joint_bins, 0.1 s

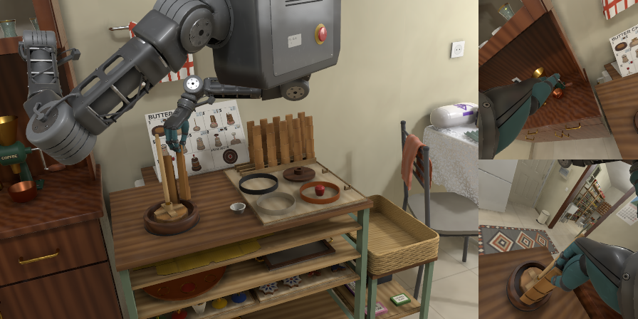R joints 26 23 -45 91 71 -70 -60, 447 -9 247, -1 12 -99, -10 99 12, 3, tips 15 37 124, 23 55 125, 6 54 125, -10 43 56. L joints 22 52 -11 113 51 -80 16, 543 339 457, 0 -1 -100, -98 17 0, 28, tips 55 -104 74, 26 -143 97, 4 -150 106, -17 -142 101. Torso joints 637. Base. Camera -644 834 749, 64 -67 -38, -74 -66 -8

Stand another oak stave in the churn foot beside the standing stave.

130 127 126 126 128 126 123 0 128 128 128 128 128 128 128 128 128 128 128 128 128 128 128 128 128 128 128 73 128 128 128 128 128 128 128 128 128 128 128 128 128 128 128 128
